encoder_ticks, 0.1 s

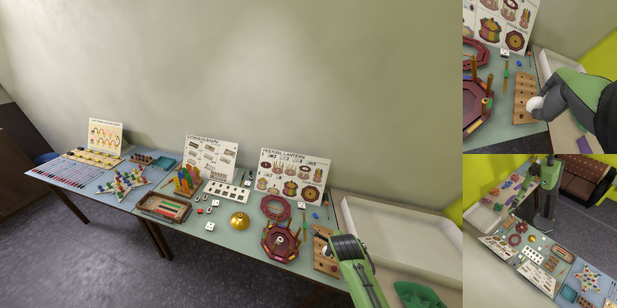R joints 0 28 110 -84 51, 461 -356 943, 1 0 -100, 72 -69 0, 16, tips 15 24 124, 15 66 125, 7 44 65, -10 41 57. Torso joints 837. Base. Camera 137 8 1609, 81 8 -57, 10 -99 0
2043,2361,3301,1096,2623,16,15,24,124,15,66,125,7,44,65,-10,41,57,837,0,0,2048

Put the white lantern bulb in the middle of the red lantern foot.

2116,2317,3361,985,2536,1,16,38,121,17,53,121,7,45,63,-10,41,56,837,0,0,2048
